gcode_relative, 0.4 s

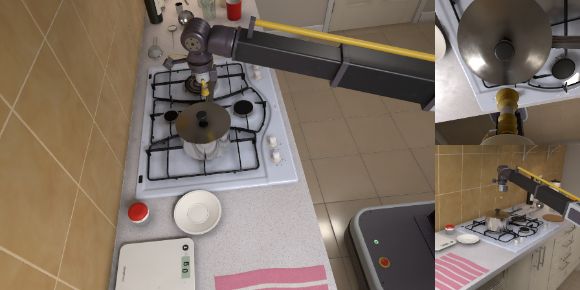R 923 -235 1172, 0 0 -100, 0 -100 0, 40. Camera 880 458 1810, 3 -61 -79, -99 7 -9

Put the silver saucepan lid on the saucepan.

G91 G1 X-5.2 Y-0.3 Z7.7
